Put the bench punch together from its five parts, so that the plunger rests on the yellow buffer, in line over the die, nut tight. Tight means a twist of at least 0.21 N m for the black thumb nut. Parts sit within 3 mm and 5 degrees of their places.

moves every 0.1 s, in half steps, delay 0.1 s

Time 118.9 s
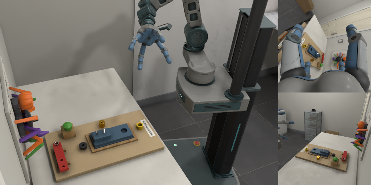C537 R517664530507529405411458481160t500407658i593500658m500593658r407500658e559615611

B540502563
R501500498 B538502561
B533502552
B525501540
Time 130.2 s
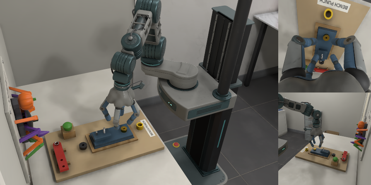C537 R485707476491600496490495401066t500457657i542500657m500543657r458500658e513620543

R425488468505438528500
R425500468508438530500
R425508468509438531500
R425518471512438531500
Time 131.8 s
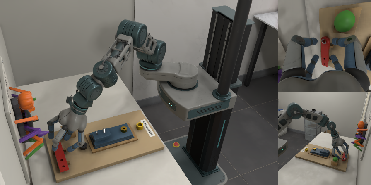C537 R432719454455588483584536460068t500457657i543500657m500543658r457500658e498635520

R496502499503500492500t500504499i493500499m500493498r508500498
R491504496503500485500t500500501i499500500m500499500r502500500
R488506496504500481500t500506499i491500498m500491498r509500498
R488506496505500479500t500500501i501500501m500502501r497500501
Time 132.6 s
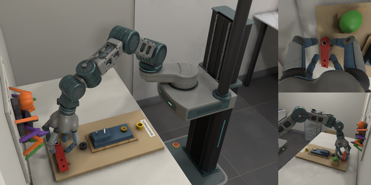C537 R430721453475596488591519462063t500459658i540500657m500541657r459500658e489641515

R494510498505498479500
R494512498504500481500
R496512502504500488500
R498512499503500492500
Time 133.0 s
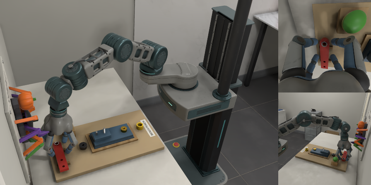C537 R429723453490599492593506463064t500458658i541500658m500541658r459500658e483647511

R501510498504500495500
R499508502502500497500
R500506500
R500502500501500498500
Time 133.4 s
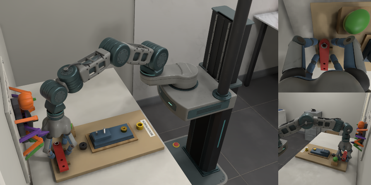C537 R429726453494600495593503463064t500458658i541500658m500541658r459500658e481650509

hold
hold
R499498502t500504500i496500500m500496500r504500500
Rt500506500i495500500m500495500r506500500
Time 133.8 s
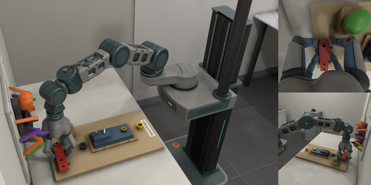C537 R429726453495600495593503463064t500458658i541500658m500541658r459500658e481651508

R500498500i495500500m500495500
R500498500t500506500i495500500m500495500r506500500
Rt500505500i495500500m500495500r506500500
Rt500506500i495500500m500495500r502500500
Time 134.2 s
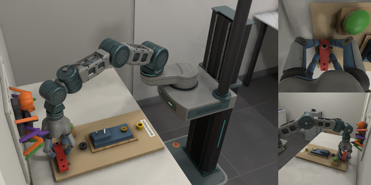C537 R429726453495600495593503463052t500465658i536500658m500536658r464500658e481650508

Rt500504498i494500498m500494498r506500498
R500498500t500511495i482500493m500482493r518500493
R503488502t500518491i471500486m500472486r530500486
R511476508500502500500t500520491i468500484m500469485r532500484
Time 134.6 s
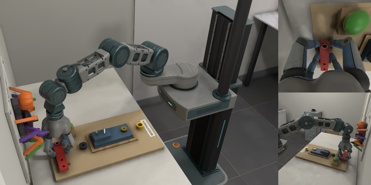C537 R429725453495600495593503463045t500469657i533500657m500532657r468500657e481650508

R530462517500510500500
R548452522501520498500
R566448525501540498500i470500485e540446536
R575454529501558498500
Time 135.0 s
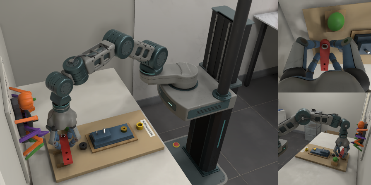C537 R436717456495600496588503453043t500470656i532500657m500532657r469500657e485643512

R577460531500566497500
R575464529501568496500
R572470527502568497500
R570474526502568497500
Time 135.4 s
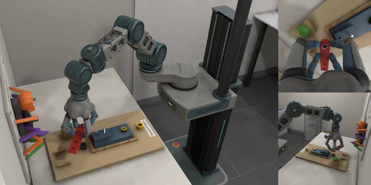C537 R452709463495600499556502417043t500470656i532500657m500532657r469500657e495632521

R571476529501568498500
R572480530501568498500
R577482531501568498500
R579488530500568500500
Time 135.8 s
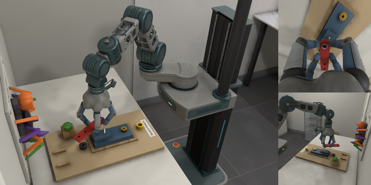C537 R467705469495600502510502400043t500470656i532500657m500532657r469500657e503624528

R581498531498562499500
R578510532498554499500
R558522525498536499500e517496527
R538530515500518500500
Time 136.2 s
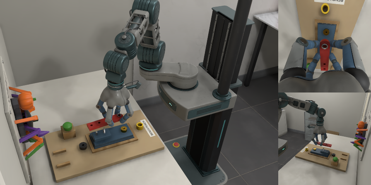C537 R484705475496600503467501405043t500470656i532500657m500532657r469500657e511618537

R517526507
R506516502
R500510500
R500506500
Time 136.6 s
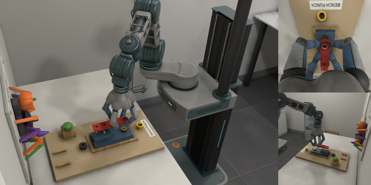C537 R487710477496600503463501407043t500470656i532500657m500532657r469500657e512619539

hold
R500500500
hold
hold
hold
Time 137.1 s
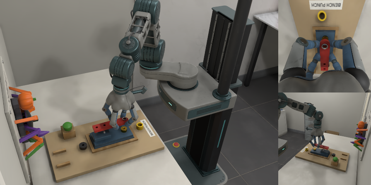C537 R487711477496600503463501407043t500470656i532500657m500532657r469500657e512619538

R498502499
R497506500498500503500
R497508500
R499508502
R500508500
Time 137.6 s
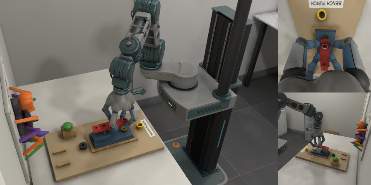C537 R487712477495600502463500407043t500470656i532500657m500532657r469500657e512619538

R500510500
R500510500
R500510500
R500508500
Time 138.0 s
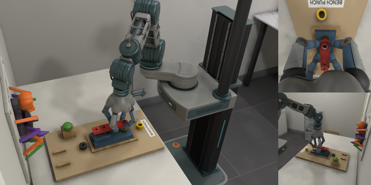C537 R487714477495600502463500407043t500470656i532500657m500532657r469500657e512620538

R500508500
R500508500t500518493m501470485
R500510500
R500510500
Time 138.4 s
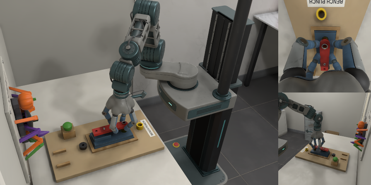C537 R487716477495600502463500407043t500470656i532500657m500532657r469500657e512620537

R500508500
R500506500
hold
hold
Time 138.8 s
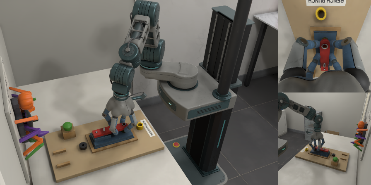C537 R487718477495600502463500407043t500469656i532500657m500532657r469500657e511621536

hold
Rt500509497i484500494m501484494r516500494
R500496500t500499500i499500500m500499500r499500500
R500494500t500498500i502500500m500502500r498500500
R500492500t500496500i504500500m500504500r496500500
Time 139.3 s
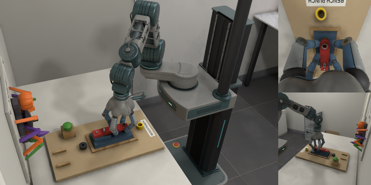C537 R487718477495600502463500407046t500468657i534500657m500533657r467500657e511621536

R500480500t500495500i505500500m500505500r495500500
R497466500497496500500t500494501i505500500m500505500r494500500
R485458497492476501500i503500500r496500500
R469458492488454503500t500498500i501500500r499500500
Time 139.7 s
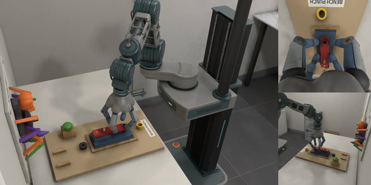C537 R486713476494600500466498406058t500461657i539500657m500539657r461500658e512619538

R461464489485442507500
R459470488484440508500
R461476489483440513500
R461480489484440516500
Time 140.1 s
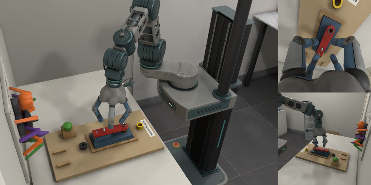C537 R478706474492599486508487401060t500460657i540500657m500540657r461500658e511618544

R461484489486440517500
R461488486486442517500
R459492488486442519500
R459494488486442522500
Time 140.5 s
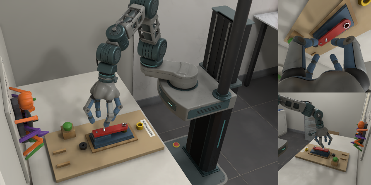C537 R470702471489595471551480416060t500460657i540500657m500540657r461500657e510617549

R458500487488442526500
R454508484489442529500
R453522486492442529500
R455534487496446526500
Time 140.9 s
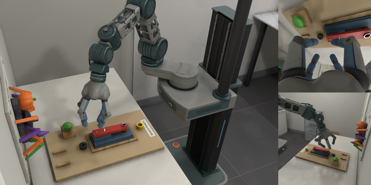C537 R460703467487590459584488447060t500460657i540500657m500540657r461500657e506619551

R465542490499464519500e474526488
R480542493500484510500
R494526498
R498510499
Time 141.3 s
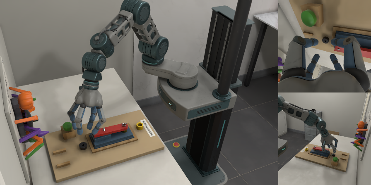C537 R454711465486588455595498467060t500460657i540500657m500540657r461500657e501623548

hold
hold
Rt500505500i494500500m500494500r506500500
R501502496504500498500t500501500i497500499m500497499r503500499
R499504492507500497500t500508498i487500496m500487496r513500496
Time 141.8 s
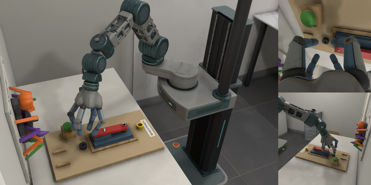C537 R454712465486588455594498467058t500462657i539500657m500539657r462500658e501624548

R497506488508500499500t500504500i496500500m500495500r505500500
R497506490510500497500t500503501m500498501
R496506492510500497500t500502501i500500502m500500502r501500502
R497508490511500495500t500504501i497500501m500497501r502500501
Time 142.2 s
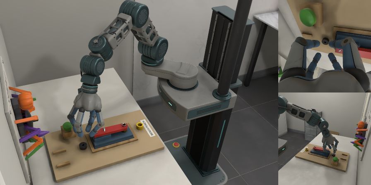C537 R453713463488591460594498467045t500467657i532500657m500531657r469500657e499625544

R497510490512500497500t500503499i495500499m500495499r505500499
R499510492512500497500t500512496i482500493m500482493r518500493
R497510493512500497500t500503499i495500499m500495499r505500499
R497508493512500497500t500507498i490500496m500490496r510500496
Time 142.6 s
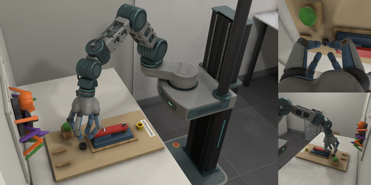C537 R453715462490594468594498467032t500473656i525500656m500525656r476500656e497627538

R497508493512500497500t500495503i508500504m500509504r490500504
R500510493512500497500t500495502r491500503
R497510493512500497500m500509503
R497510493512500497500i504500501r496500501
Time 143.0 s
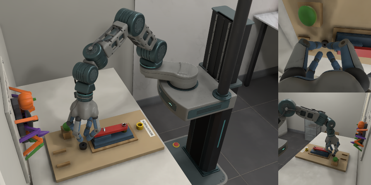C537 R452717461493597477594499467032t500473657i525500656m500525656r475500656e495629532

R497510493512500497500
R497512493512500497500
R497510493512500497500
R496510495512500497500
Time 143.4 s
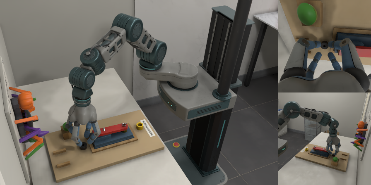C537 R452719459496599486594499467038t500471657i528500657m500529657r472500657e493633526

R499510494512500497500
R499512494511500498500
R499512494510500497500
R500512497510500497500
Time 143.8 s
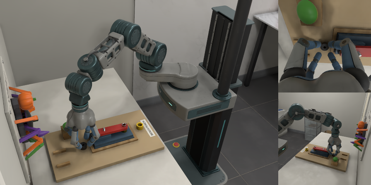C537 R452722459498600494594500467038t500471657i528500657m500529657r472500657e492636519

R498510499508500499500
R500510497
R500510500
R500512500
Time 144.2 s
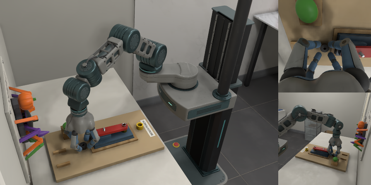C537 R452724458500600500594500467038t500471657i528500657m500529657r472500657e491638515

R500510500
R500506500
hold
hold
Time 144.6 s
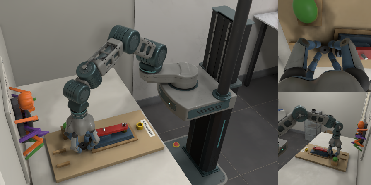C537 R452726458500600500594500467038t500471657i528500657m500529657r472500657e491639515

hold
Rt500505500i495500500m500496500r504500500
hold
R502500501t500505500i495500500m500496500r505500500
Rt500505500i495500500m500496500r505500500
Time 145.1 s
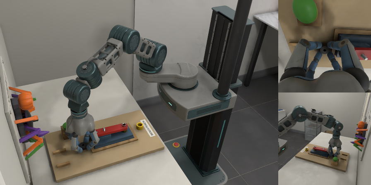C537 R452726458500600500594500467031t500476657i525500658m500525657r475500657e491639515

Rt500501500i498500500m500496500r502500500
Rt500502499i496500498m500497499r503500498
Rt500506497i489500495m500490496r510500495
Rt500511495i483500492m500484492r517500492
Rt500512494i482500491m500483491r518500491
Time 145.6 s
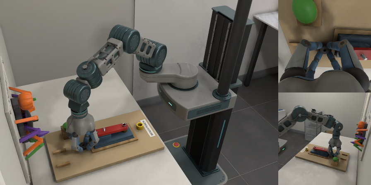C537 R452726458500600500594500467027t500478657i523500657m500523657r477500657e491639515

Rr517500492
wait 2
Rt500510495
hold
R502494501
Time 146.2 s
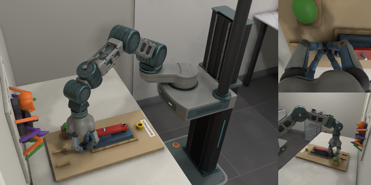C537 R452726458500600500594500467025t500478656i522500657m500523657r478500657e491639515

R502484501
R502468501
R503448502500496500500
R511432508501492498500
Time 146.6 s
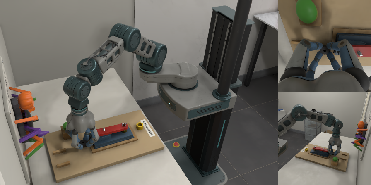C537 R452721458500600500594500467025t500478656i522500657m500523657r478500657e491637516

R522422514501486498500
R535424520500482500500
R551436529500480500500
R560458536501480498500
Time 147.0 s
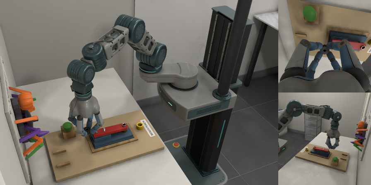C537 R458706462500600499597500477025t500478656i522500657m500523657r478500657e496630521

R565488537501482498500
R557512534501488498500
R541524525500492500500
R524524515
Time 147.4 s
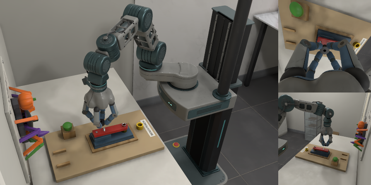C537 R470704469500600500599500488025t500478656i522500657m500523657r478500657e503623530

R511520505
R502512501501500498500
R498508499
hold
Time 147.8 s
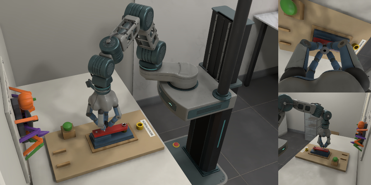C537 R472708470500600500599500490025t500478656i522500657m500523657r478500657e504623532

R500502500
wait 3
R500502500
R497506500497500498500
R494508501
